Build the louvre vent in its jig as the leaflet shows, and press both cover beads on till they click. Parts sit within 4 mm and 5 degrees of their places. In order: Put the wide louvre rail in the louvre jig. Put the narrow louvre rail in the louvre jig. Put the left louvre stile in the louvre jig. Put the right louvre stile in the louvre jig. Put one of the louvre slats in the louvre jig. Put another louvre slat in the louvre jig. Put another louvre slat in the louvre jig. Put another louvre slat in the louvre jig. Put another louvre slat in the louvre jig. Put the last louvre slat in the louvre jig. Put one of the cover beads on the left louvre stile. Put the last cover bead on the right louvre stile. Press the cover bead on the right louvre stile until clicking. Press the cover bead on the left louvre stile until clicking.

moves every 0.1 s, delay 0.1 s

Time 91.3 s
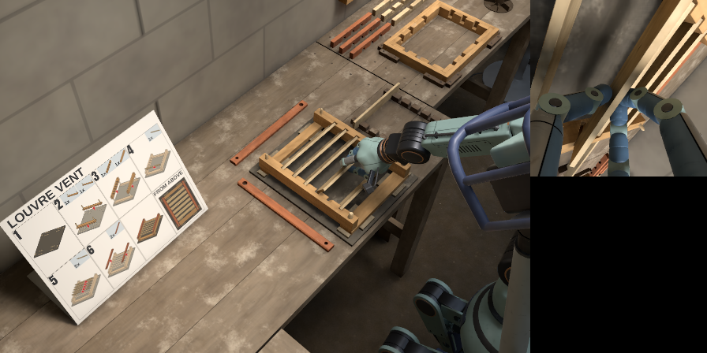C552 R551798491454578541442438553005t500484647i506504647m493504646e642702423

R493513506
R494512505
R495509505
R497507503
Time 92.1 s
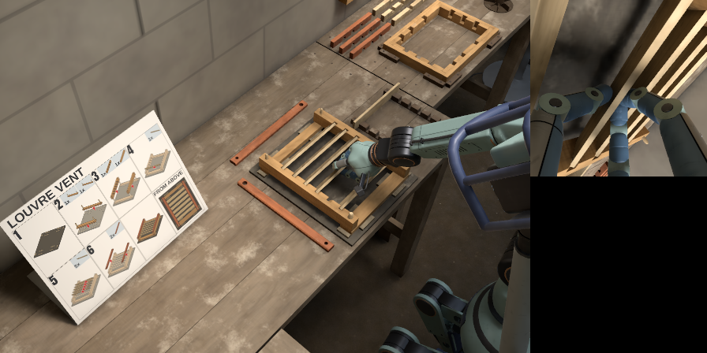C552 R548805494453578541442438553005t500485647i506504647m493504646e634703429

Rt500503498i496497497m503498498
Rt500501499i499499499m501499499
R501499500t500499500i501501500m499501500
Rt500497500i503502500m497502500
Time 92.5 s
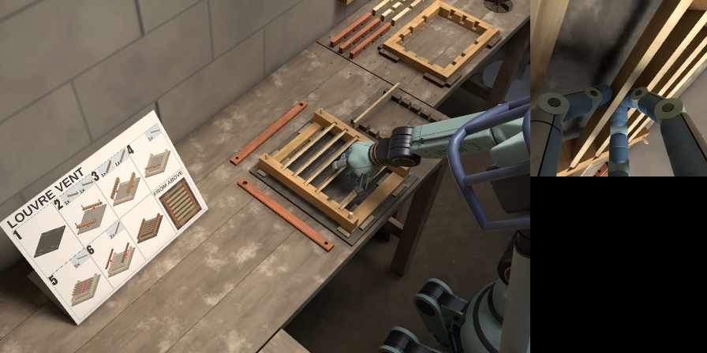C552 R548805494453578541442438553006t500484647i506504647m493505646e634703429

R501497499t500495500i504502500m496502500
R504491496t500491500i513507500m490505500
R509485495499500500500t500496500i511506500
R516481504498500498500t500499500i508504500
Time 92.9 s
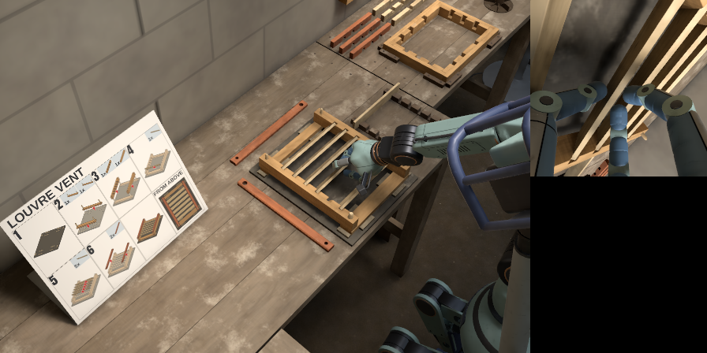C552 R549802493453578541442438553021t500477647i514509647m486508646e636702427

R520480515496500495500t500502500
R520483528494500492500
R519489539492500489500
R519495546494501488500
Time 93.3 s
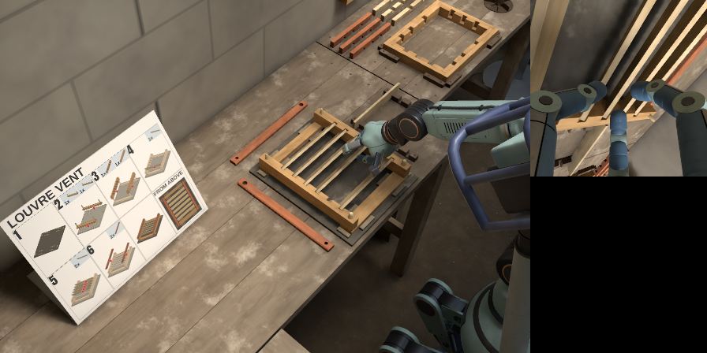C552 R558795501461585535437447557028t500478647i519511647m482510646e639702423

R519498548497502489500
R518499547500502492500
R518500547503501496500
R518500548503501498500
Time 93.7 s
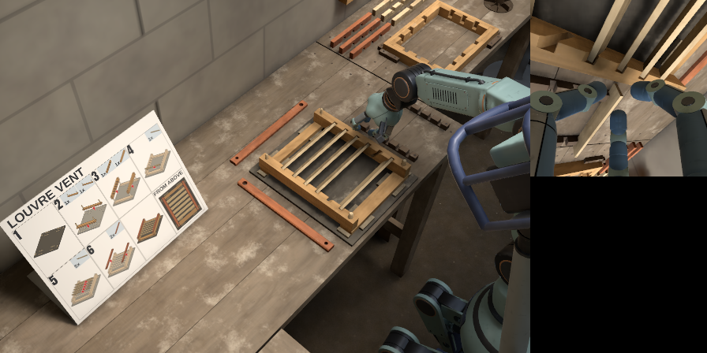C552 R566794522473591532432459561028t500478647i519511647m482510646e629704433

R518500548503501499500
R518503548501500501500
R518505547497500502500
R517510544495499501500
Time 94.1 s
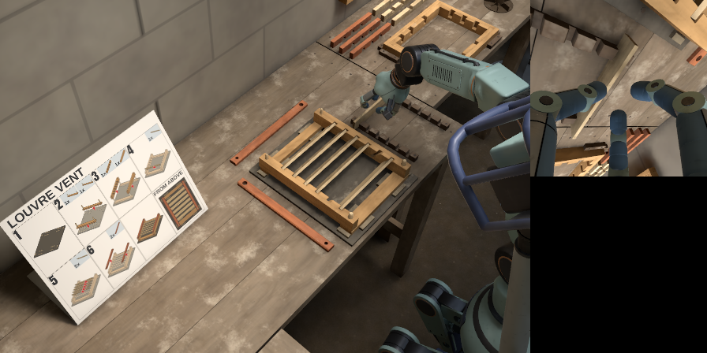C552 R574795543473591533432458560028t500478647i519511647m482510646e624708445

R515516540495499501500
R510519528496500501500
R505519513498500500500
R501513503
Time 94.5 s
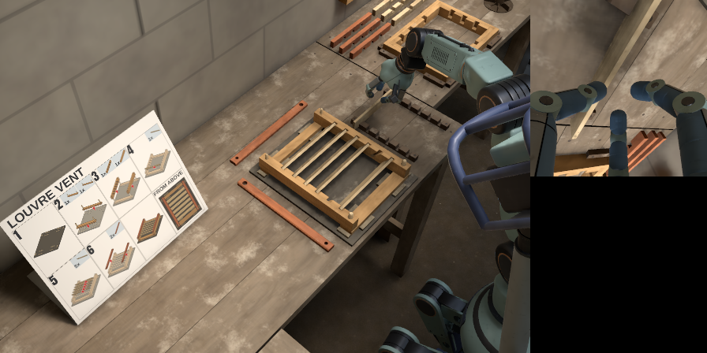C552 R580802558472592525432462563028t500478647i519511647m482510646e621716461

hold
hold
hold
R500504500
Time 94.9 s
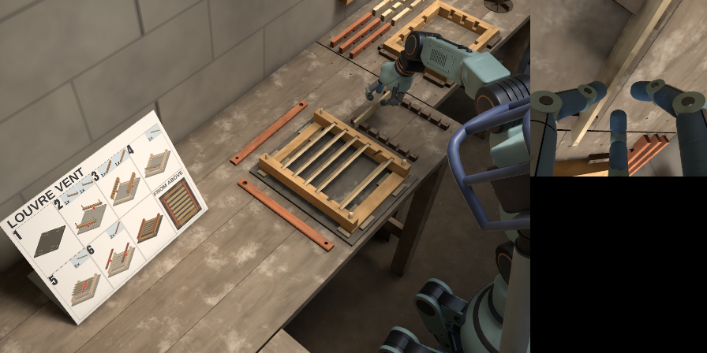C552 R580804558472592526432462563028t500478647i519511647m482510646e621717463

R500509501
R500511501
R500512500
R500511499
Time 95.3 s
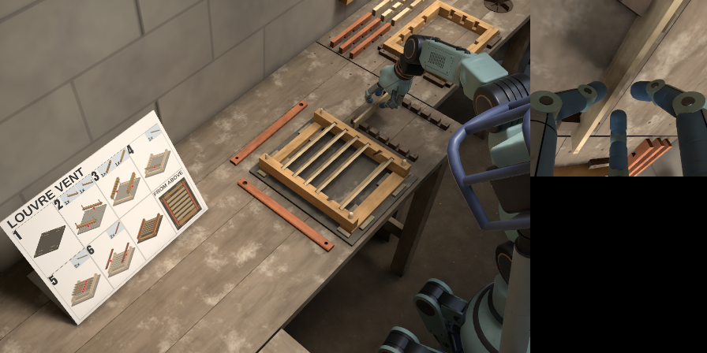C552 R580808559472592526432462563028t500478647i519511647m482510646e621718464

R500508500
R500504500
hold
hold
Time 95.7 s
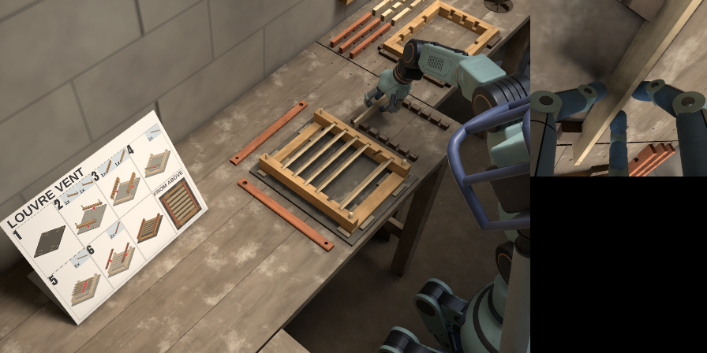C552 R580811558472592526432462563028t500478647i519511647m482510646e620719465

hold
Rt500506500i495497500m504498501
hold
Rt500506500i495497500m504498500
Rt500506500i495497500m506497500
Rt500506500i495497500
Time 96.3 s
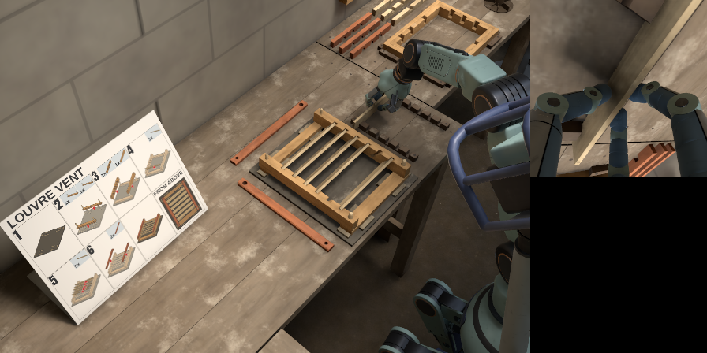C552 R580811558472592526432462563017t500484647i514508647m485508647e620719465

Rt500501499i495497499m505497499
Ri494496499m506496499
Rt500500499i494496499m506496499
Ri495496499m505496499
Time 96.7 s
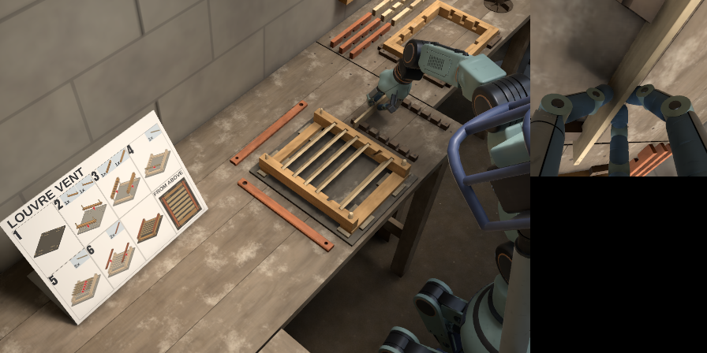C552 R580811558472592526432462563010t500485647i510507647m490507647e620719465

Ri498498499m502498499
Rt500506497i495496496m505496496
hold
R500499500
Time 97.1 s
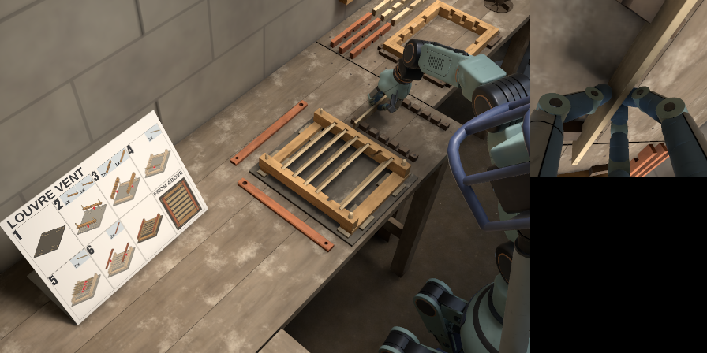C552 R580811558472592526432462563006t500484647i507505647m493505647e620719465

R500490500t500505498
R499479499
R498467494503501499500
R497460485505501499500i496497498m504497498
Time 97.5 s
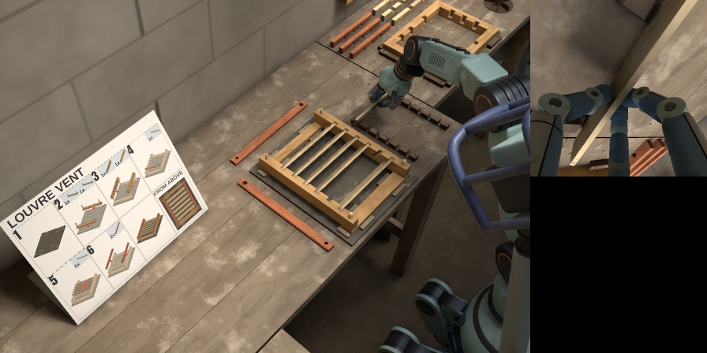C552 R580804558472592526432462563005t500485647i506504646m494504646e621716461

R495461472506501498500
R494467463506501497500
R492475455504501497500
R491483451
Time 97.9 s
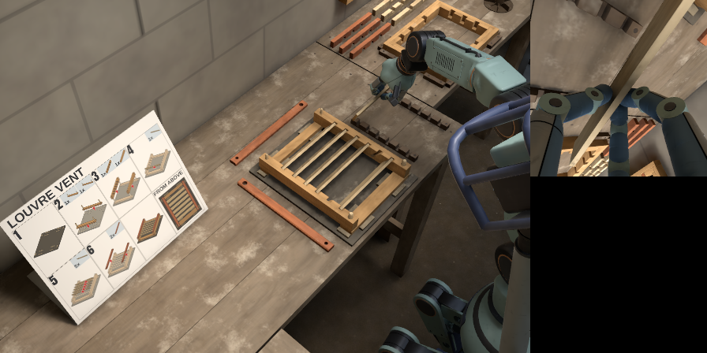C552 R578790547475591534432458560005t500485647i507504646m493504646e624709447

R491490450
R491494449497500500500
R491496448495499501500
R491499448495499502500
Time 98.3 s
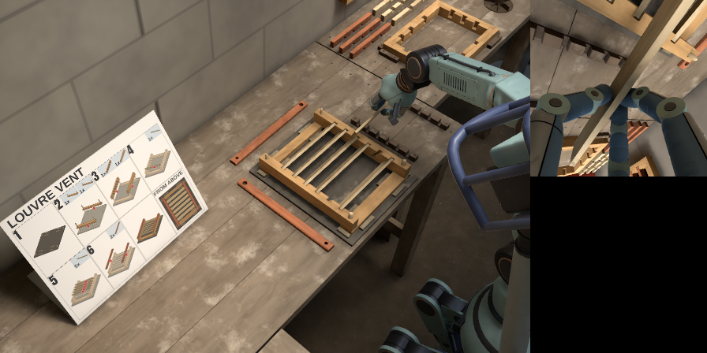C552 R574784525477591535432459561005t500485647i507504646m493504646e631704430

R491500448497499504500
R491501448499498506500
R490503447502498509500
R489507449505499512500
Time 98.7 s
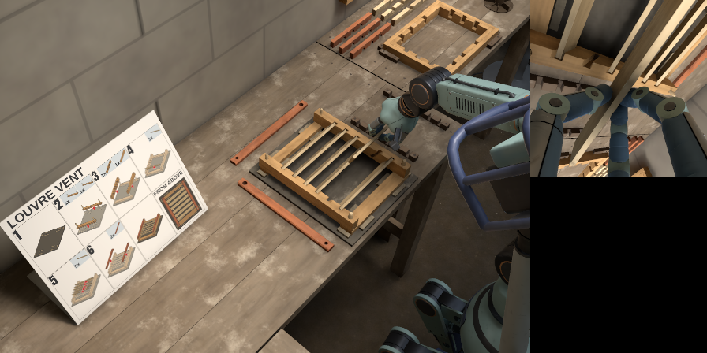C552 R570784502471590532433457561005t500485647i507504646m493504646e642701418

R487514456507500511500
R484520465508500509500
R484521481505499506500
R487517495502499504500
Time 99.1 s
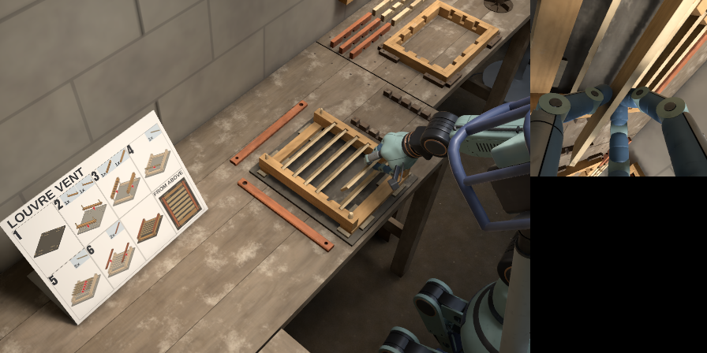C552 R564789483458581541441441555005t500485647i506504646m493504646e657702413

R493510500
hold
R500500500
hold
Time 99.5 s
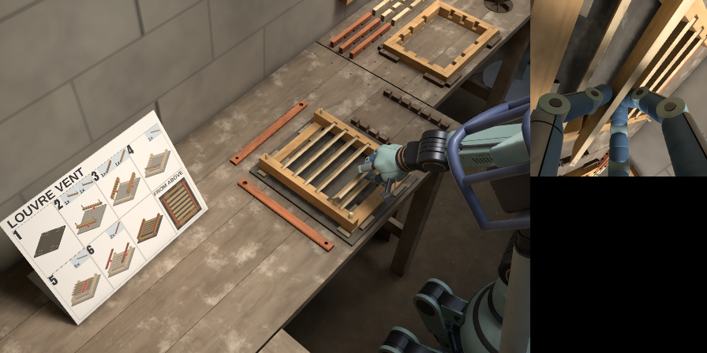C552 R561794482454578542442438553005t500485647i507504646m494504646e654701416

hold
hold
R498503503
R496507506500499501500
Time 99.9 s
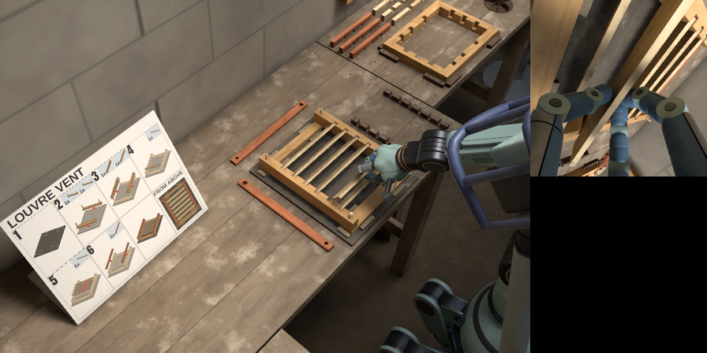C552 R561794482454578542442438553005t500485647i506504646m494504646e654701416

R495510506
R495511505
R495509505498500497500
R495507505495500494500
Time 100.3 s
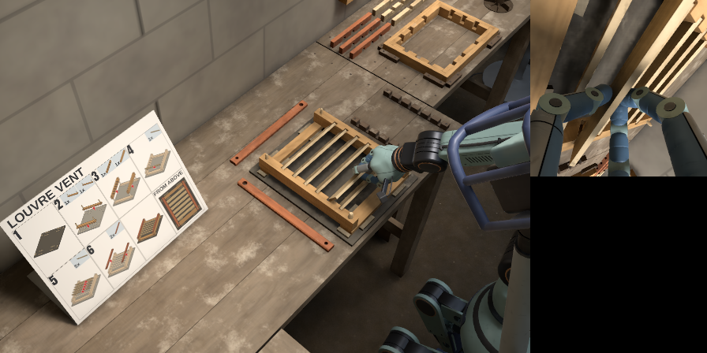C552 R558799485454578542442438553005t500485647i506504646m494504646e648701420

R496506504492500492500
R497504503492500491500
R497503503492500491500
R497504503491500491500
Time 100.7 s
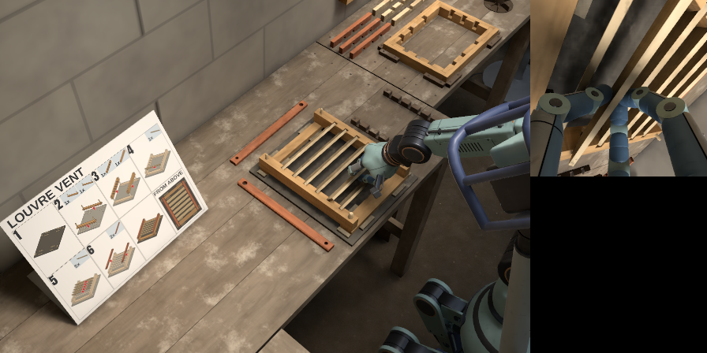C552 R557801486463586534436450558005t500485647i506504646m494504646e643701423

R496504503491500491500
R496505503491500491500
R496506503491500491500
R496507503492500491500
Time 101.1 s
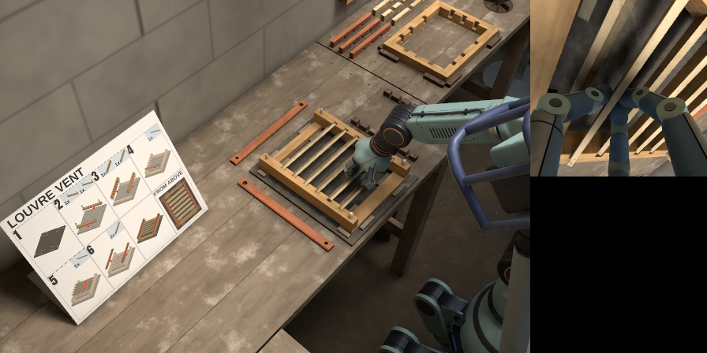C552 R556803487475595521430467564005t500485647i506505646m494505646e634703428

R496507504493500492500
R497506503495500494500
R499504502497500497500
hold
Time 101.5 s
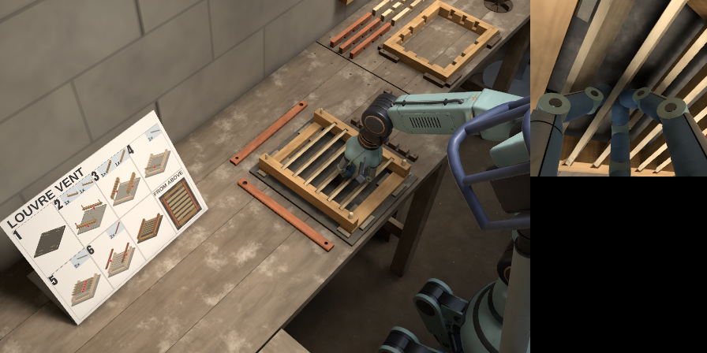C552 R554805488486598511427482566006t500484647i506506646m494506646e626705434

hold
hold
R501500499t500503498i500497498m500497498
Rt500500499i506501500m494501500
R502498499t500497499i510503500m490503500
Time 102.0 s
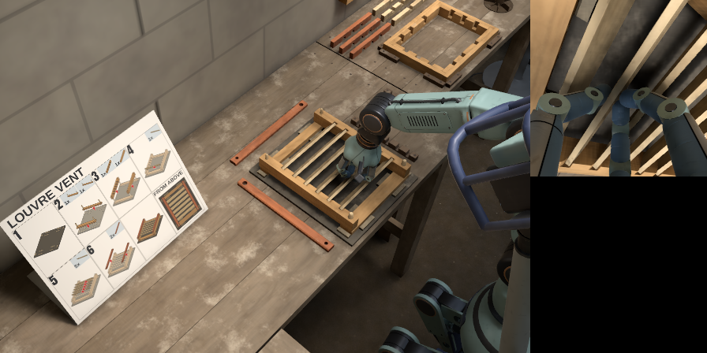C552 R554805488487599510427483566007t500484647i506506646m494506646e626705435

R506491496i510503501m490503501
R508482494501500500500t500497500i507503501m492503501
R504471498504500504500t500499500i503501500m497501500
R496466507506500508500
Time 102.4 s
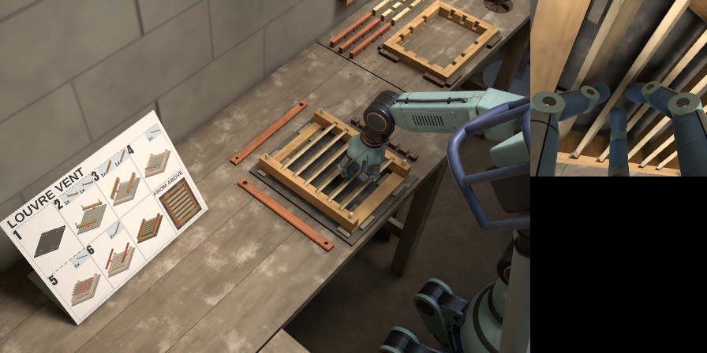C552 R557801487487599511427483566022t500481646i516509647m484509647e629704432

R482474521507500509500
R469487533508500509500
R463496539507500508500
R464499539506500506500
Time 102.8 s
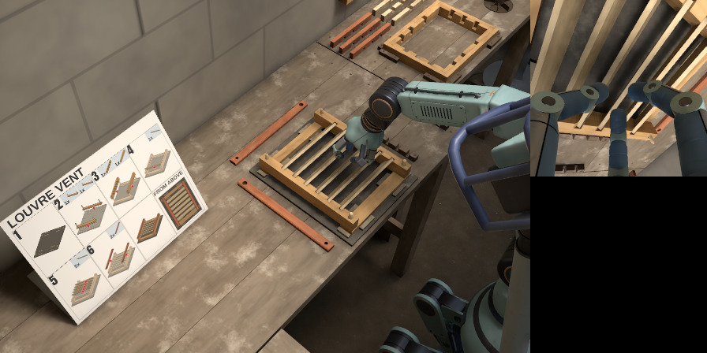C552 R549791495475594521430467564023t500481646i517509646m483509646e630704431

R465500538505500505500
R467500535504500505500
R474501527503500504500
R482501519503500503500
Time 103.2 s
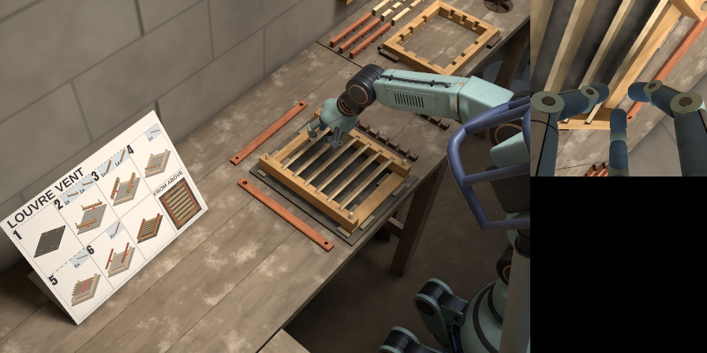C552 R533790512468591527433458561023t500481646i517509646m483509646e618709441

R492500509
R498500503
hold
hold
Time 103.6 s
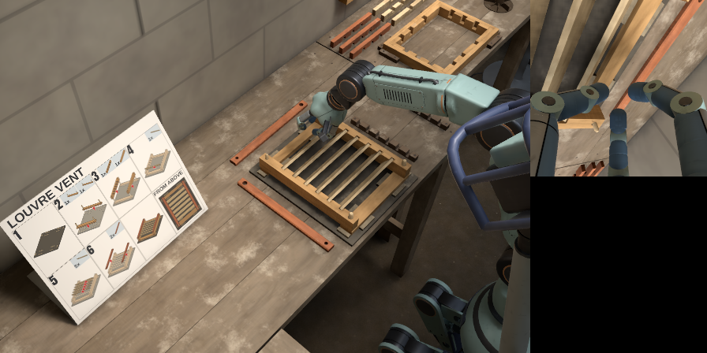C552 R529790517465589529434455560023t500481646i517509646m483509646e615711444

B501500500
B510501500
B525502500
B539503500
B546504500
